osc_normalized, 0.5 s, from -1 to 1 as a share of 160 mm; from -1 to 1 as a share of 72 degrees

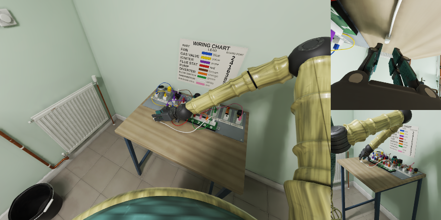R 720 74 65, 42 68 -60, -85 53 0, 29. Base. Camera 133 2 685, 72 2 -69, 3 -100 0

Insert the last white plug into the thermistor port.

[0.056, 0.053, -0.120, 0.088, -0.059, 0.000, 0.55, 0.000, 0.000, 0.000]
